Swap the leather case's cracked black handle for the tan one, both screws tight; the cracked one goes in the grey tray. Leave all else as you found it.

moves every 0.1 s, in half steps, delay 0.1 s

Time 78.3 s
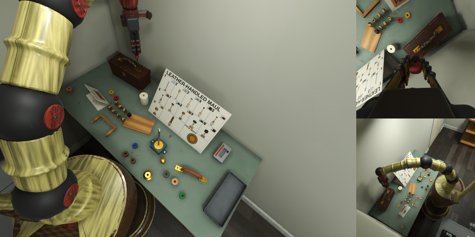C560 R460648442502600502462499593031e443547340

R501480496501578501500
R501488496500608503500
R501494496500618503500
R500498497501618501500
R499496499503616503500
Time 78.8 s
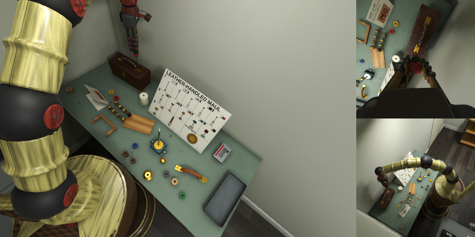C560 R460646442502600501537498593031e443547340

R499496499503618503500
R500494497501618501500
R500496497500618503500
R500496500501618501500
R500496500503618503500
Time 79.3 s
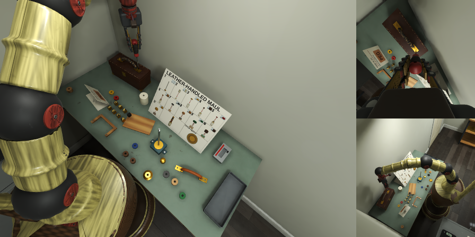C560 R459646442502600501599498517031e443547340

R501496499503618503500
R503496497503618503500
R503496497500618503500
R503496500500618503500
R503496500501620501500
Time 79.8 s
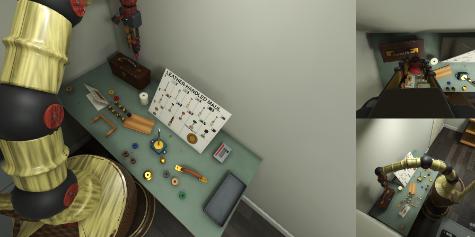C560 R459646442502600502572500431031e443547340

R503496500503620503500
R503494497503618503500
R504494496503618503500
R504496496501618501500
R503498497501618501500
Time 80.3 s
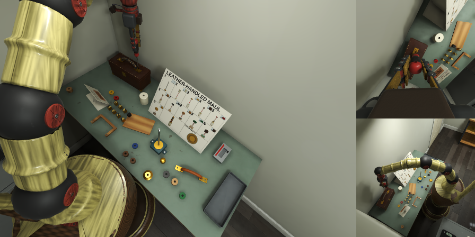C560 R460646443502600502467502406031e443547340

R503498497501618501500
R503496497503618503500
R503494494503618503500
R503494494501594501500
R503496494500550500500
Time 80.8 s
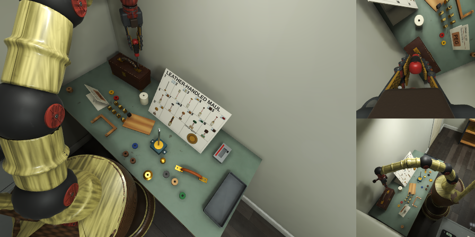C560 R460646443502600502402502479031e443547340

R503498497500516500500
hold
hold
hold
R500502497
R500510497500492500500
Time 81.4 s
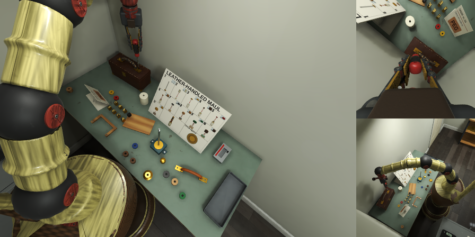C560 R460646443502600502400502492031e443547340

R500512497500454500500
R500506497500410500500
R500500497499386499500
R499498499499380499500
R499498499499380499500
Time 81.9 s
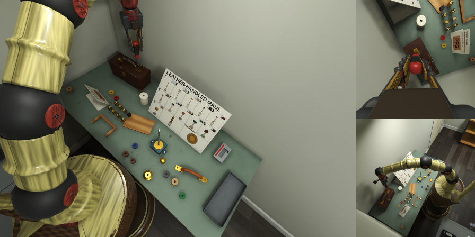C560 R460648443502600502423503436031e443548341

R499498499499378499500
R499498496499380499500
R499498496499380499500
R500498494500380500500
R500498494499378499500
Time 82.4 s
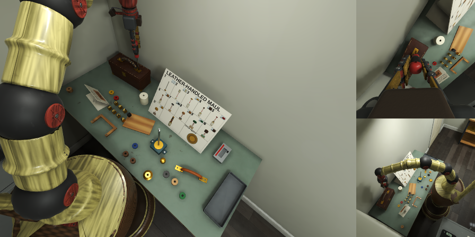C560 R459648443503600502507502400031e442548341

R500498494499378499500
R499498496499380499500
R501498496497380500500
R501498496497380500500
R501498496499380499500
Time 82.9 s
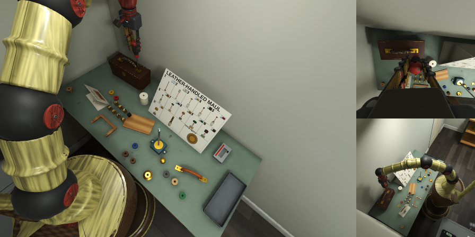C560 R459648442502600502594499467031e443547340

R500498494499380499500
R500498494499378499500
R503498494499378499500
R504498496499380499500
R504498496497380500500
